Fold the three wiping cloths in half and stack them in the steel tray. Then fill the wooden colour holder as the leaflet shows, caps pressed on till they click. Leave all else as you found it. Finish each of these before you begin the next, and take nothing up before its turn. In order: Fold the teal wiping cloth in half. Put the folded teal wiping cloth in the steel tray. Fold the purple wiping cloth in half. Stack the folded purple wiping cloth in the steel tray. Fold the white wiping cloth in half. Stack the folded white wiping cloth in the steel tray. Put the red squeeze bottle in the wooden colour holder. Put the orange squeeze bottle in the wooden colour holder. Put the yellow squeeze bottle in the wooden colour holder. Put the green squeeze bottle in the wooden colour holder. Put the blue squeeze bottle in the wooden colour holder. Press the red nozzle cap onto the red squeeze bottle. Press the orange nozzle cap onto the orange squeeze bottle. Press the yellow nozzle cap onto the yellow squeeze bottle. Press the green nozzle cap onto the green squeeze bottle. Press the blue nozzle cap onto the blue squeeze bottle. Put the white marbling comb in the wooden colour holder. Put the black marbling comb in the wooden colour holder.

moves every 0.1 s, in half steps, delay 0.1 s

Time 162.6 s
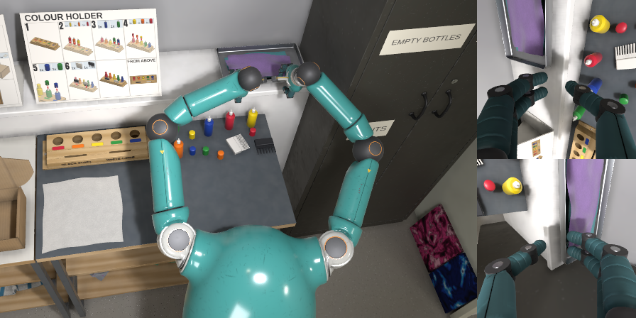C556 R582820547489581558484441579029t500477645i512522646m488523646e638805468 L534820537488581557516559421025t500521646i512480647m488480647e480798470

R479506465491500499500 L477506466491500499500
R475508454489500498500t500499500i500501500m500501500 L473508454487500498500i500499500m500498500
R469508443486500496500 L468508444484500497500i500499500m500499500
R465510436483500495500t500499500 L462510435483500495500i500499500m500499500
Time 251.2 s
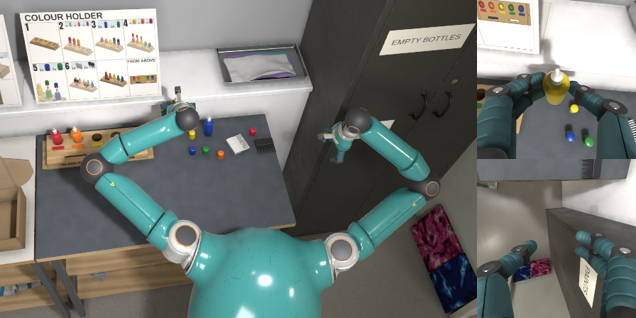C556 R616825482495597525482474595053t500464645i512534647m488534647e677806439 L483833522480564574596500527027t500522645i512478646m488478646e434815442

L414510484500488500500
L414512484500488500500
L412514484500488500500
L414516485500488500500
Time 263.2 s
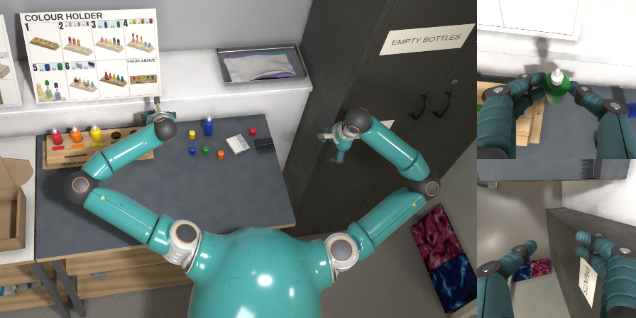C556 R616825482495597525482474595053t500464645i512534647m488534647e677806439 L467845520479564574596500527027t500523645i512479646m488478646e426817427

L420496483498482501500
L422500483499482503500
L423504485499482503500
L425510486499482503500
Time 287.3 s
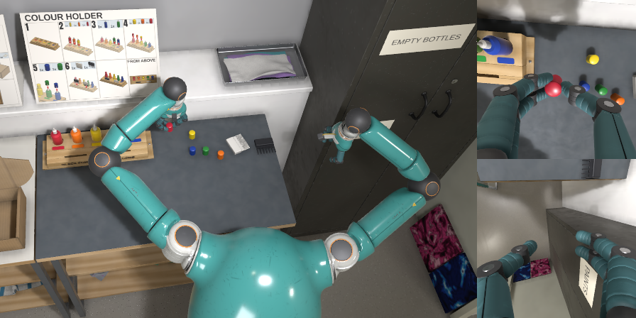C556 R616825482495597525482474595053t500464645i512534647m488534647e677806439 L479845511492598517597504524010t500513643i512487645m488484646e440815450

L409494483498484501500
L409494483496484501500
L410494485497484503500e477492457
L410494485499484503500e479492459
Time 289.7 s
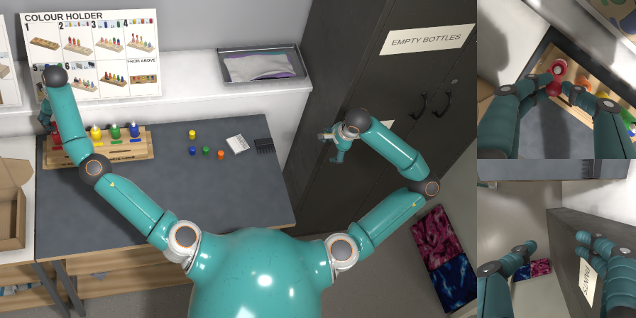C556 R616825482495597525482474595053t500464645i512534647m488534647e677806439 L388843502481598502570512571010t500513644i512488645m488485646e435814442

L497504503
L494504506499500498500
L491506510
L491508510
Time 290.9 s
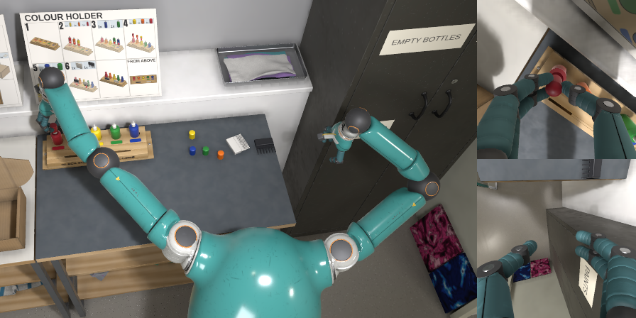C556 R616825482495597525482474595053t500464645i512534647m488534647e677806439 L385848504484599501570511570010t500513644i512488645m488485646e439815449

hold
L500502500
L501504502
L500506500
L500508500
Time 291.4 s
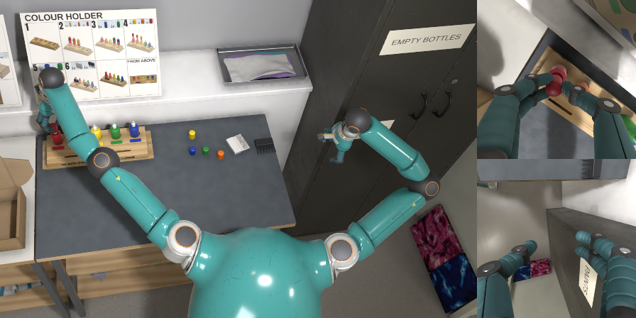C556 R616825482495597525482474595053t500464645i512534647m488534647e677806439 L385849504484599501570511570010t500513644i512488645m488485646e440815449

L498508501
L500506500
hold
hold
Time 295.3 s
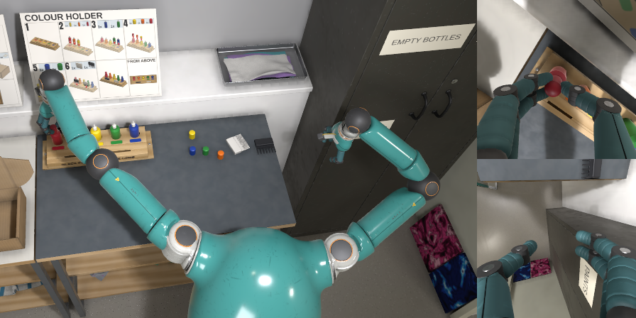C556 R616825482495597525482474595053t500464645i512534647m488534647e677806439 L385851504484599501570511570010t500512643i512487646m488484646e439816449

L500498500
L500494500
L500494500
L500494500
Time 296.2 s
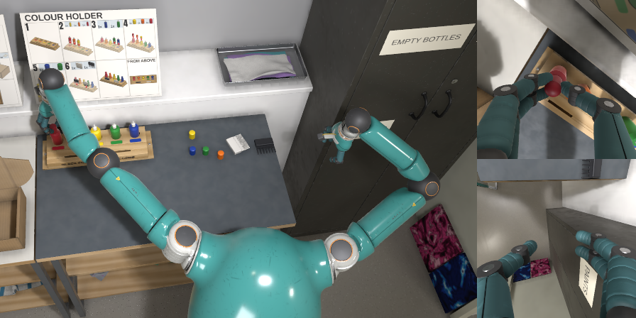C556 R616825482495597525482474595053t500464645i512534647m488534647e677806439 L385850504484599501570511570010t500512643i512487646m488484646e439816449

L500508500
L500508500t500481491i500516493m500518493
Lt500493497i500506498m500506498
Lt500501500i500499500m500499500
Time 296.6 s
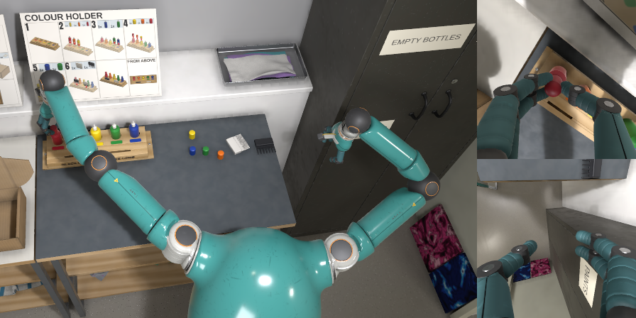C556 R616825482495597525482474595053t500464645i512534647m488534647e677806439 L385852504484599501570511570010t500513643i512487646m488484646e438817448

L500500500t500502500i500498500m500498500
Lt500502500i500497500m500497500
Lt500503500i500496500m500496500
Lt500508501i500491500m500493500
Lt500508501
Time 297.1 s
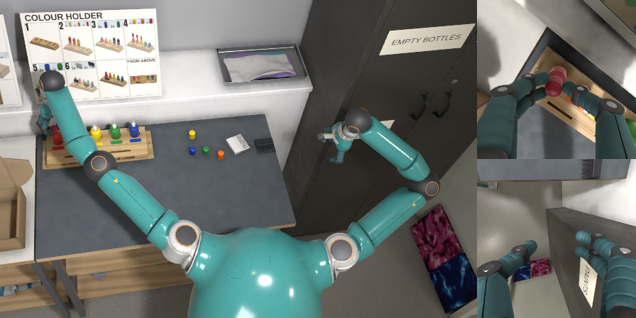C556 R616825482495597525482474595053t500464645i512534647m488534647e677806439 L385852504484599501570511571019t500517644i512482646m488480646e437817447

Lt500506501i500495500m500497500
Lt500503501
hold
hold
L502486499t500501500
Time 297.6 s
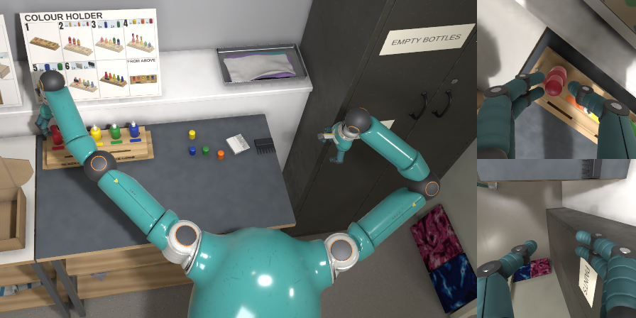C556 R616825482495597525482474595053t500464645i512534647m488534647e677806439 L385852504484599501570511570031t500524645i512476646m488475646e437817447

L506474498t500502500i500499500
L520470491498506501500
L534472482497512499500
L546480469497516499500
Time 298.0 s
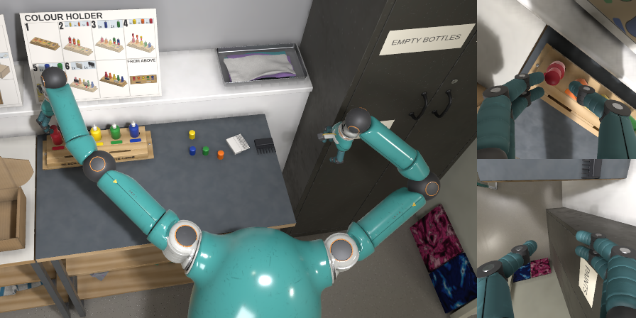C556 R616825482495597525482474595053t500464645i512534647m488534647e677806439 L388846503484599500572512568034t500526645i512475647m488475646e437815446

L558486461497518499500e454496423
L566492464497522499500
L571496473497526497500
L574502482497528497500
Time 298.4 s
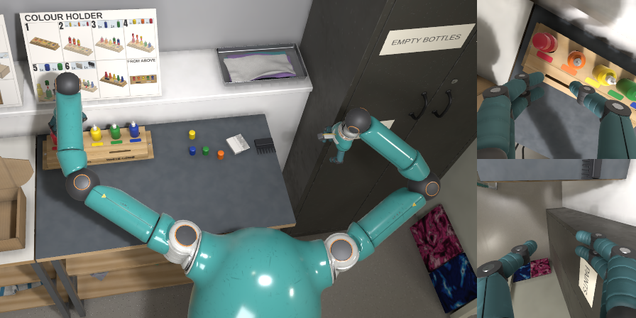C556 R616825482495597525482474595053t500464645i512534647m488534647e677806439 L401843495483599502582513556034t500526645i512475647m488475646e428815430

L576506493497530497500
L576508499497532497500
L577508503497532497500
L577506503497532497500
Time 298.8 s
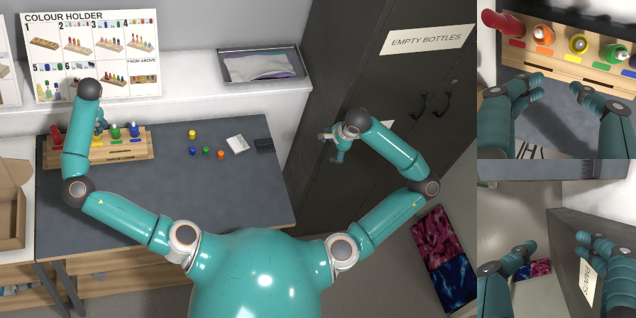C556 R616825482495597525482474595053t500464645i512534647m488534647e677806439 L418844494484599503593514535034t500526645i512475647m488475646e426815425

L577506503495532498500
L577508503496532499500
L577508503497532499500
L575508501497530499500
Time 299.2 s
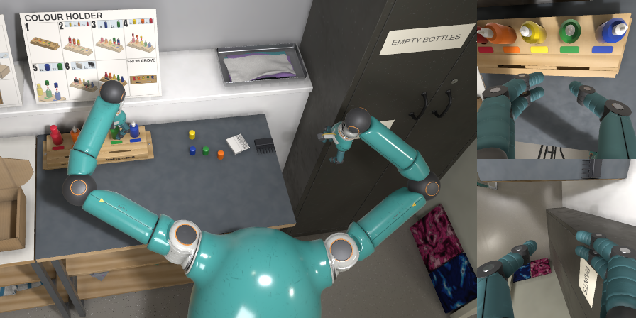C556 R616825482495597525482474595053t500464645i512534647m488534647e677806439 L435846495485599504598514511034t500526645i512475647m488475646e426815426

L575506501497530499500
L577506501497532497500
L577508501495532498500e513494525
L577508501496532499500
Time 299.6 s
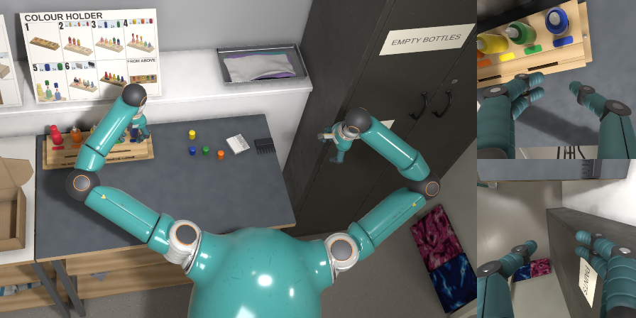C556 R616825482495597525482474595053t500464645i512534647m488534647e677806439 L452847496487599505598513487034t500526645i512475647m488475646e428816431

L575506503497532499500
L577508503497530499500
L577510503497530499500
L578510505497530499500
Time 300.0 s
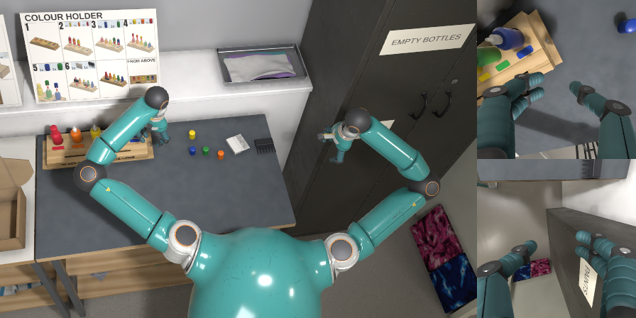C556 R616825482495597525482474595053t500464645i512534647m488534647e677806439 L469849497489599506592513464034t500526645i512475647m488475646e432815438

L579512506496530499500
L581514508496530499500
L584514509497530499500
L582516510497530499500e539500544
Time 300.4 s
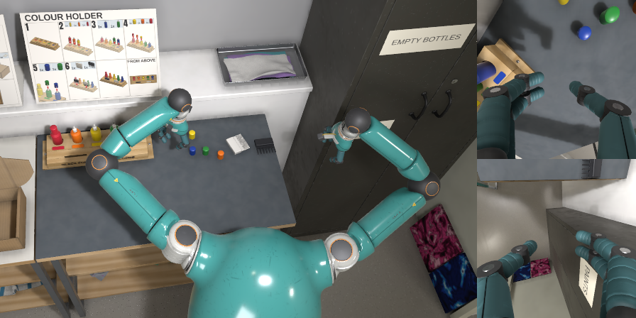C556 R616825482495597525482474595053t500464645i512534647m488534647e677806439 L487852498490599505581511443034t500526645i512475647m488475646e438816448

L582518510497530499500
L584518511497530499500
L587518512497530499500e553494543
L585518513497530499500e556490540
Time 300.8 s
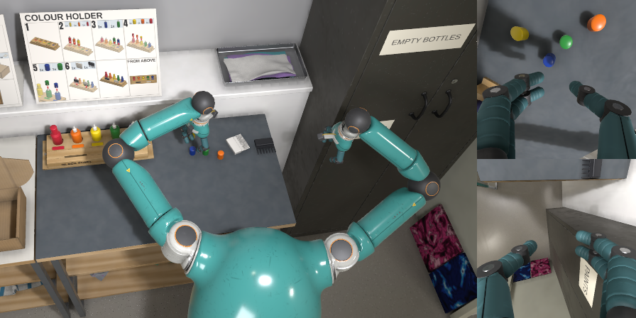C556 R616825482495597525482474595053t500464645i512534647m488534647e677806439 L505856501492600505566509425034t500526645i512475647m488475646e449817459

L585518513497530499500e561498540
L575524510497524499500e555508536
L558530509499516498500e543512527
Re501494496 L541530507500508500500
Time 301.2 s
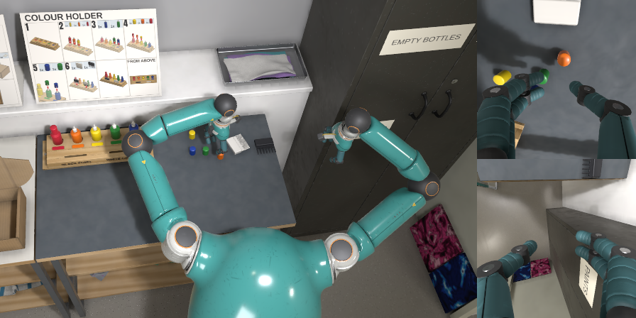C556 R616825482495597525482474595053t500464645i512534647m488534647e677806439 L523861504493600504550507414034t500526645i512475647m488475646e461817468

L527528503
L513520502
L503510501
hold
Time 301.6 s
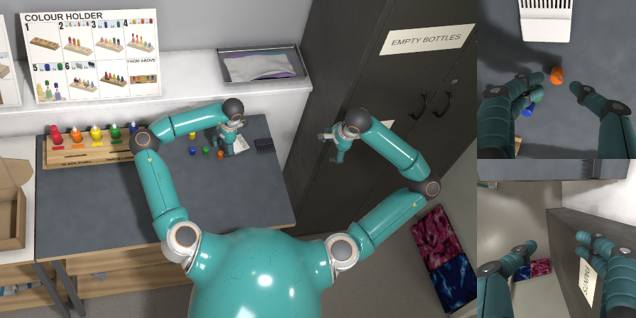C556 R616825482495597525482474595053t500464645i512534647m488534647e677805439 L528866505493600504548507413034t500526645i512475647m488475646e466819471

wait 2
L500502500t500499500
L502506499t500499500m500499500
L502510499t500496499i500503499m500502500
L502514499t500498500i500502500
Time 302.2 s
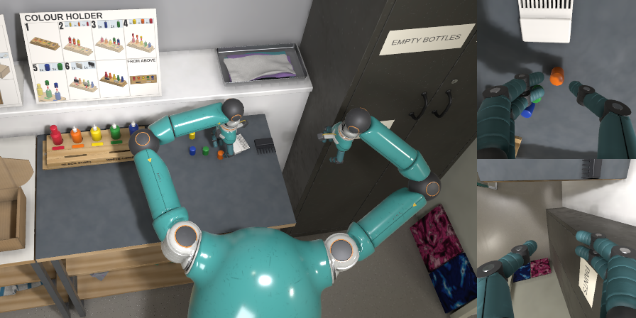C556 R616825482495597525482474595053t500464645i512534647m488534647e677805439 L528867505493600505548507413033t500526645i512475647m488475646e466819471

L502518499t500496499i500504499m500503499
L501520497t500500501i500501501m500501501
L501516497t500497500i500502500m500502500
L502514499t500501501i500500501m500500501
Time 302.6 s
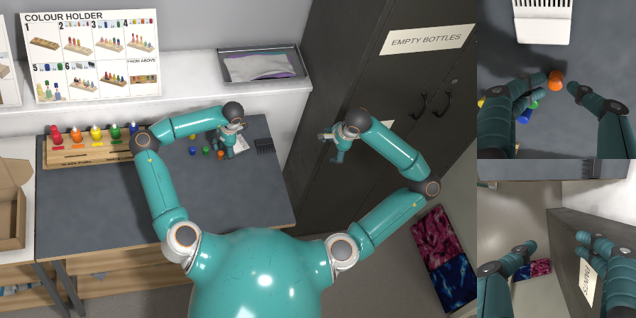C556 R616825482495597525482474595053t500464645i512534647m488534647e677805439 L528870504493600504548507413028t500523645i512478646m488478646e466821471

L503512501
L500508500t500501500
L500504500
hold
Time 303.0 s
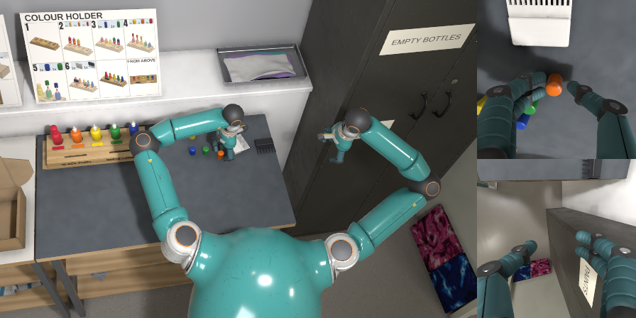C556 R616825482495597525482474595053t500464645i512534647m488534647e677805439 L529873504493600505548507413028t500523646i512478647m488477647e466822472

hold
hold
Lt500492500i500509500m500509500
Lt500497499i500503499m500503499
Lt500487496i500511497m500510497
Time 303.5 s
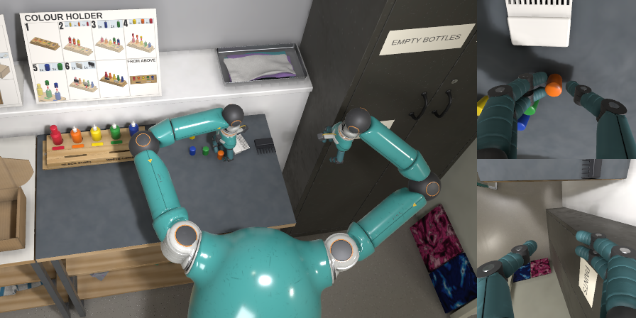C556 R616825482495597525482474595053t500464645i512534647m488534647e677805439 L529873504493600505548507413021t500519645i512482647m488481647e466822472

Lt500496501i500506500m500505500
Lt500501502i500504501m500500501
Lt500493497i500505498m500506498
Lt500480489i500513493m500515493
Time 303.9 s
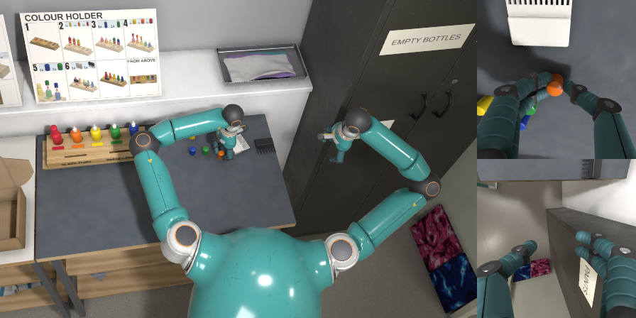C556 R616825482495597525482474595053t500464645i512534647m488534647e677805439 L529873504493600505548507413015t500517646i512486647m488484647e466822472

Lt500479489i500514493m500516493
Lt500481491i500515494
Lm500516494
Lt500481491i500516494
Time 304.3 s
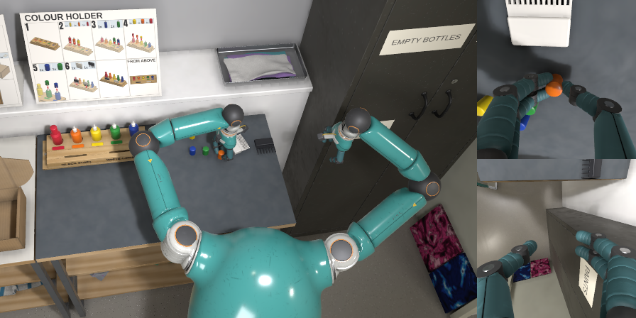C556 R616825482495597525482474595053t500464645i512534647m488534647e677805439 L529873504493600505548507413011t500514644i512487646m488485646e466822472

hold
hold
L500486500
L500470500
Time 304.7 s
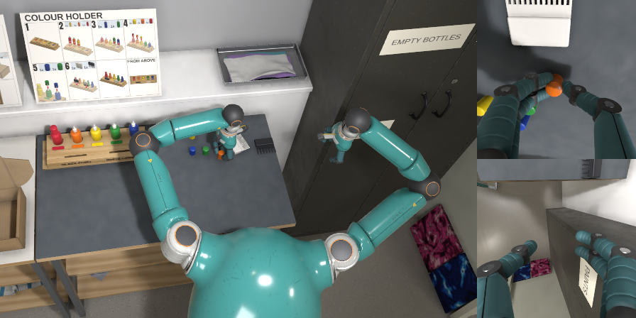C556 R616825482495597525482474595053t500464645i512534647m488534647e677805439 L529873504493600504548507413010t500514644i512487646m488485646e466822472

L498452501
L489442500
L465448497500498500500
L438460498500494500500
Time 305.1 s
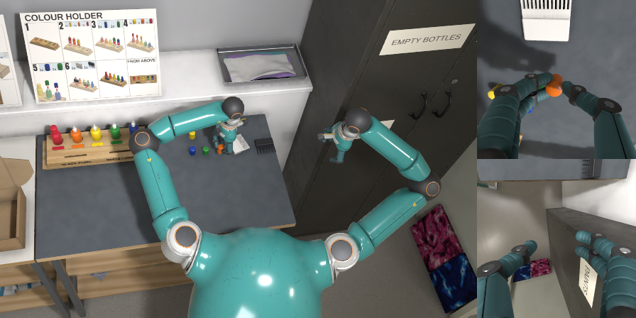C556 R616825482495597525482474595053t500464645i512534647m488534647e677805439 L527862504493600505548507413010t500514644i512487646m488485646e466818471

L420470496500492500500
L414474496500492500500
L412476497500492500500e439488453
L409478496500492500500
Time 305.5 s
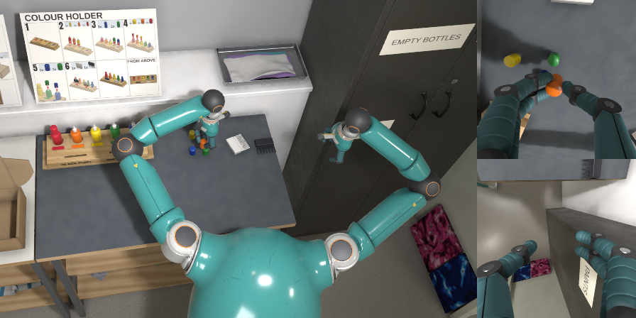C556 R616825482495597525482474595053t500464645i512534647m488534647e677805439 L509855503493600505553507416010t500514644i512487646m488485646e455816464

L409478496500490500500
L410480498501490502500
L410480498501492502500
L409480496500492500500
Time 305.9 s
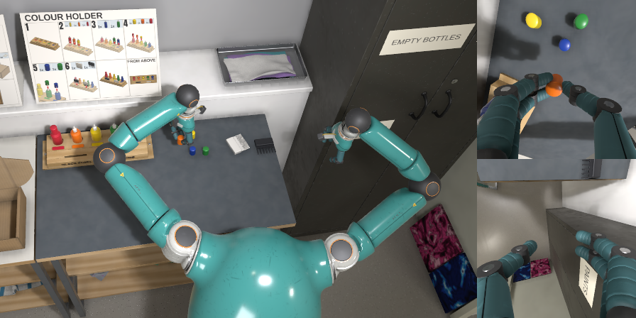C556 R616825482495597525482474595053t500464645i512534647m488534647e677805439 L489851502493600505559508420010t500514644i512487646m488485646e443815453

L409482496500490500500
L410486498501490502500
L410488498503490501500
L408488498503490501500e474494456
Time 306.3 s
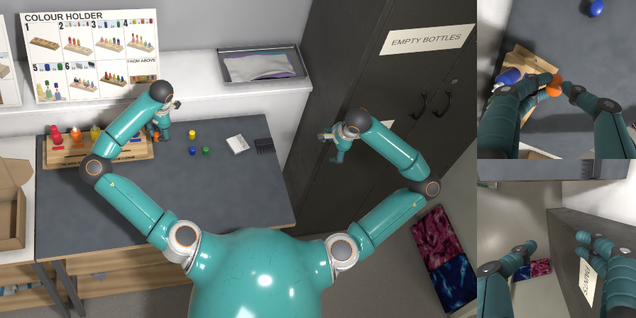C556 R616825482495597525482474595053t500464645i512534647m488534647e677805439 L469847501492600505564509424010t500514644i512487646m488485646e435815443

L408490496501490502500
L408492498500490500500
L408496498500490500500
L408494498503490501500
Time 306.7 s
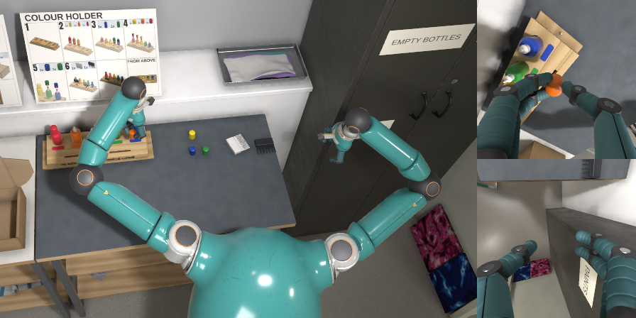C556 R616825482495597525482474595053t500464645i512534647m488534647e677805439 L449845500492600504570509429010t500514644i512487646m488485646e430814434

L408494498503488501500
L408494496501488502500
L406496497501490502500
L407496501503490501500
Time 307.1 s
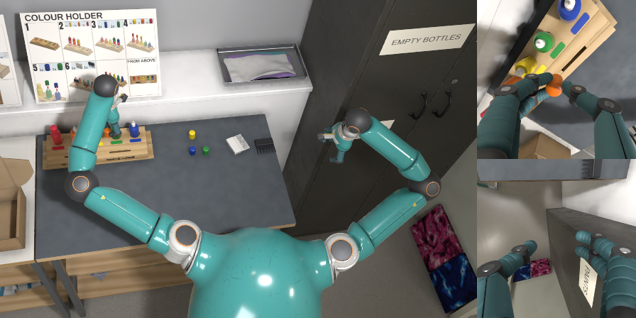C556 R616825482495597525482474595053t500464645i512534647m488534647e677805439 L428844499491600504576510436010t500514644i512487646m488485646e427815429

L409498506503490501500
L414502513501490502500t500480490i500517492m500518492
L424504520501492502500t500477488i500519491m500520491
L434506523501494504500t500474486i500521490m500522490
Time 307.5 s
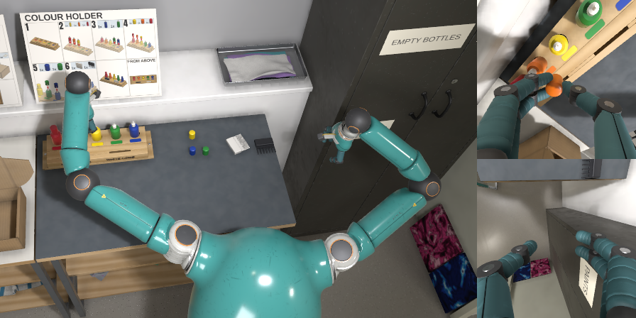C556 R616825482495597525482474595053t500464645i512534647m488534647e677805439 L409844500491600504581510442010t500514644i512487646m488485646e428815431

L450504520i500521489m500523489e518494532
L467502514501498502500e515492524
L484500508
hold
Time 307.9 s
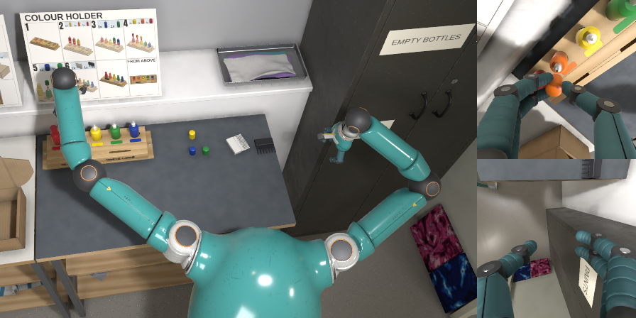C556 R616825482495597525482474595053t500464645i512534647m488534647e677805439 L399845503490599504582510444010t500513644i512488646m488486646e432815438

hold
hold
L501500502
L503500503
L506502506
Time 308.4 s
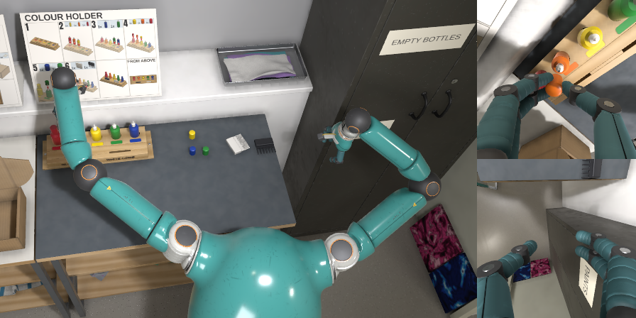C556 R616825482495597525482474595053t500464645i512534647m488534647e677805439 L399845504490599505582511444010t500513644i512488646m488486646e432815438

L509502507
L509504507499500498500
L509504507
L506508506501500497500
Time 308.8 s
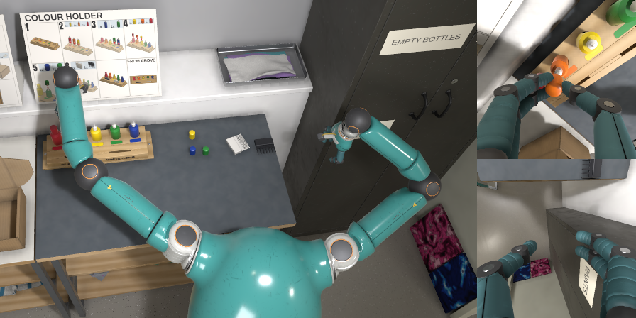C556 R616825482495597525482474595053t500464645i512534647m488534647e677805439 L400845505490599504582510444010t500513644i512488646m488486646e432815439

L503510503
L500512500
L500514500
L500516500
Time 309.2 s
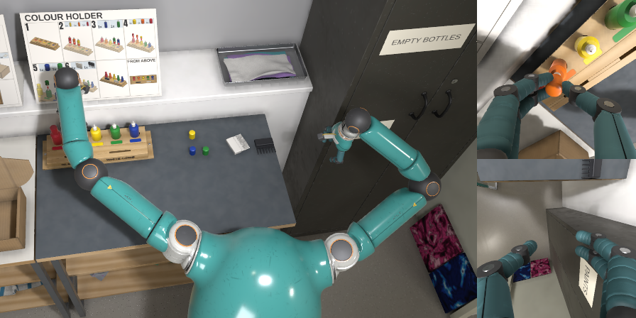C556 R616825482495597525482474595053t500464645i512534647m488534647e677805439 L401847506491600505582510444010t500513644i512488646m488486646e432816439

L500514500
L499512498
L499510498
L500508500
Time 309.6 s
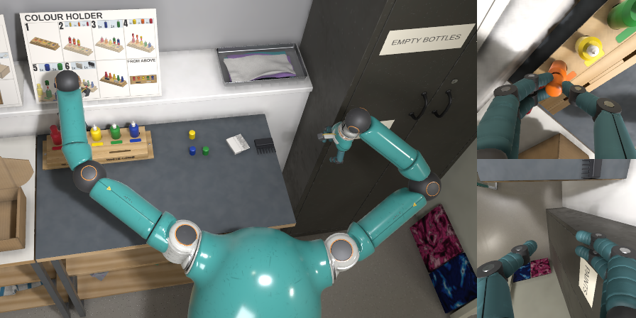C556 R616825482495597525482474595053t500464645i512534647m488534647e677805439 L401850506491599505582510444010t500513644i512488646m488486646e431817438

L501506502
L500504500
hold
hold
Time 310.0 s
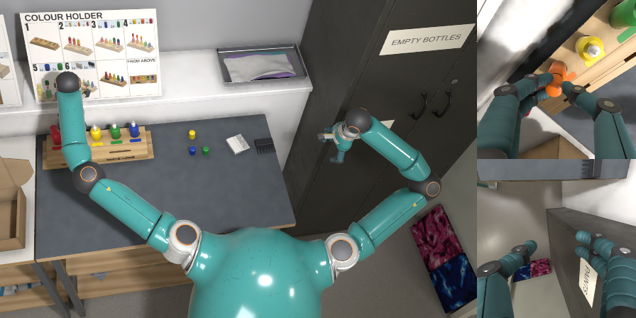C556 R616825482495597525482474595053t500464645i512534647m488534647e677805439 L401851506491599505582510444010t500513644i512488645m488486646e431817437

L500508500
L500510500
L499514503
L499516503
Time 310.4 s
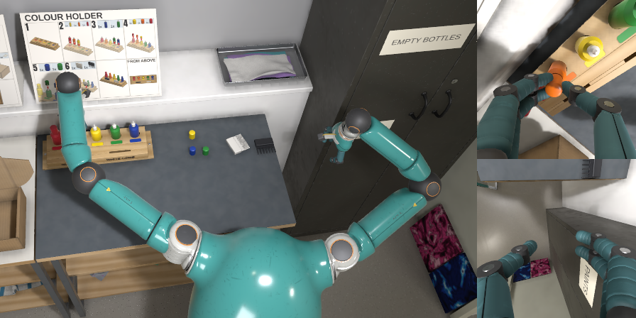C556 R616825482495597525482474595053t500464645i512534647m488534647e677805439 L401851506491599506582510444009t500513644i512488645m488486645e430817437

L499520503
L499522503497500499500
L498524501t500474485i500521490m500522490
L499526503
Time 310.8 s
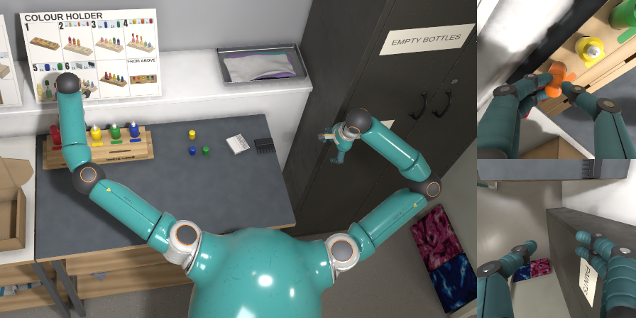C556 R616825482495597525482474595053t500464645i512534647m488534647e677805439 L402852506491599506582510444009t500513643i512487645m488485645e430817437

L497530503
L497532503
hold
hold
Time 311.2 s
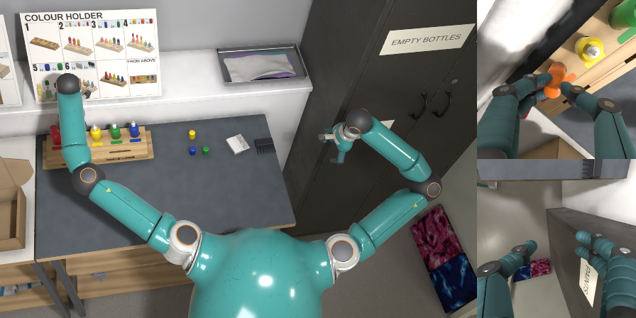C556 R617825482495597525482474595053t500464645i512534647m488534647e677805439 L402852506491599506582511444009t500511642i512486645m488484645e430818437

L497524503
L497518503
L497512503
L497508503
L496502501
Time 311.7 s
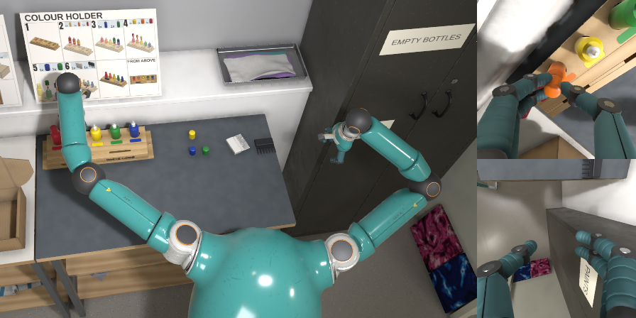C556 R616825482495597525482474595053t500464645i512534647m488534647e677805439 L402852506492600505582510444009t500512642i512487645m488484645e430817437

L498498501
L500492500
L500488500
L500490500
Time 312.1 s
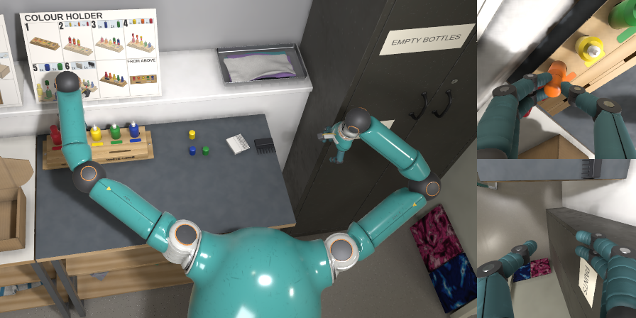C556 R616825482495597525482474595053t500464645i512534647m488534647e677805439 L401851506492600505582509444009t500512642i512486646m488484646e431817438

hold
hold
hold
L500504500
L500508500
